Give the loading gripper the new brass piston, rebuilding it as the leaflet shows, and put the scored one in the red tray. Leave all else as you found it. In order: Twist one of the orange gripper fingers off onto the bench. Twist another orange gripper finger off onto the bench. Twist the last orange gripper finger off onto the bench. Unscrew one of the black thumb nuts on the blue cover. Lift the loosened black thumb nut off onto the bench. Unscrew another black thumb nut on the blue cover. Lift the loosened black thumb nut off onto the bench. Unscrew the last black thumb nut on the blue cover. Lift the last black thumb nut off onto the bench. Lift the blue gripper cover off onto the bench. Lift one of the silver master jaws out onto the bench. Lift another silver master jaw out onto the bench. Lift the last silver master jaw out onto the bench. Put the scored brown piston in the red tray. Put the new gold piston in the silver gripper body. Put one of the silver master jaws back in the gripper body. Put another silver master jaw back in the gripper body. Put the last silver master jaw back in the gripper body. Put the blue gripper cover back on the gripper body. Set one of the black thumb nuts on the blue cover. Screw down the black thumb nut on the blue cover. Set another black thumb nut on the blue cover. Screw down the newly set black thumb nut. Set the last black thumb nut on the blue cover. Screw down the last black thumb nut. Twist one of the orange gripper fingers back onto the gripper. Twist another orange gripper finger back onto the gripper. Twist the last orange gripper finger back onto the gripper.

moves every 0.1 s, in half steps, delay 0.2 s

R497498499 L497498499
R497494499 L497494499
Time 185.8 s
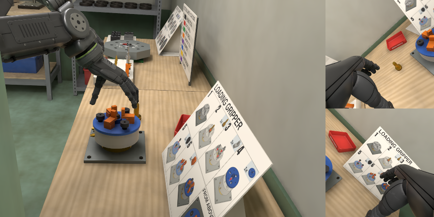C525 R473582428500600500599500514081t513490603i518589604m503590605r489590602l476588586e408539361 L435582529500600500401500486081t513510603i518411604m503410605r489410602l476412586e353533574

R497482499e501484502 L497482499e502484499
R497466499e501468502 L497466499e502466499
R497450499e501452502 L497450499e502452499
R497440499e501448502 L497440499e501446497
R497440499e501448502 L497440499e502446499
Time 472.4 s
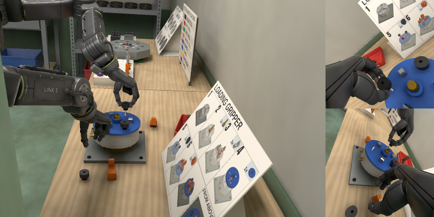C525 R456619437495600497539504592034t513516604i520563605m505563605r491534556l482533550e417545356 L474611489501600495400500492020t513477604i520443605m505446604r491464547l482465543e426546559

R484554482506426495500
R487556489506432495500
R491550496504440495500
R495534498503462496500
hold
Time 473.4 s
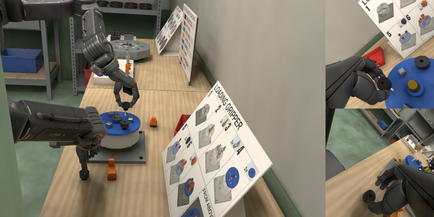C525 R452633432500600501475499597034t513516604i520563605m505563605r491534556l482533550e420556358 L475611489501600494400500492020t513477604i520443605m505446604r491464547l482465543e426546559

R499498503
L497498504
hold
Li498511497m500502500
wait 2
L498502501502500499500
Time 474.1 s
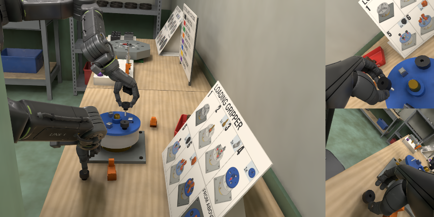C525 R452633432500600501475499597034t513516604i520563605m505563605r491534556l482533550e420556358 L475611489501600494400500492020t512477604i520443605m505445605r491464547l482465543e426546559

L496506500
L496512500
L496516500
L496520502
L496522502
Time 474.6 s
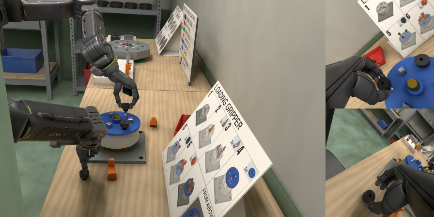C525 R452633432500600501475499597034t513516604i520563605m505563605r491534556l482533550e420556358 L474613489501600495400501492020t512477604i520443605m505445605r491464547l482465543e426547559

L498516501
hold
hold
L498502496507540501500
L501502493510580502500t503488497i499509498e486480521
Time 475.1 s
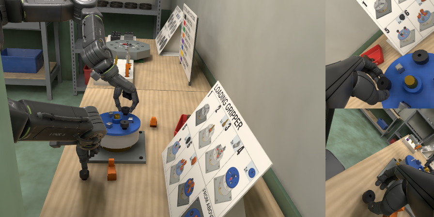C525 R452633432500600501475499597034t513516604i520563605m505563605r491534556l482533550e420556358 L474616489501600495400501492020t512477604i520443605m505446605r491464547l482465543e426549558

Re505498504 L499502494510610502500i499509497
L497502495504618500500t503489497
L495502496500612500500
R497500499 L496502497498602501500t504488497i498510498m500504499
L497500499497594499500t505487497m500505499e499512503
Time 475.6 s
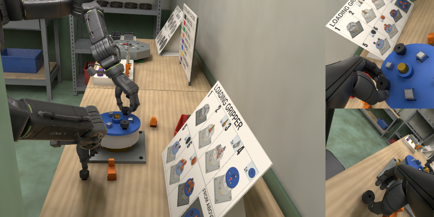C525 R453633433500600500475500597034t513516604i520563605m505563605r491534556l482533550e420556359 L475616489499600501415498552020t511477604i520443605m505445605r491464547l482465543e424544562

L497500499497594499500m500505498
L497500499497598499500i499510497
L496500500498608501500
L495500498498602501500t502489497i500508498m500503499
L493500499501538502500t500497499i500503500m500501500
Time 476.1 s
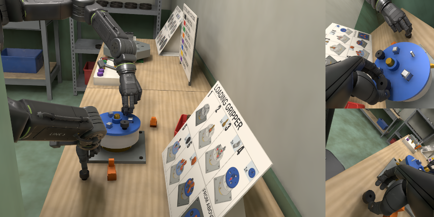C525 R452633433500600501475500597034t513516604i520563605m505563605r491534556l482533550e420556358 L475616489500600502470498595020t513477604i519443605m505445605r491464547l482465543e423547563

L493498499503462501500t499501500i499500500m500499500e496474509
L493498499507408501500t500501500i499499500
L494496501507392501500t501502500i499498500m500498500
L496496500506392503500t501502500i500497500m500498500e502428490
L499496498505392504500t500503500i500497500m500498500e506462486
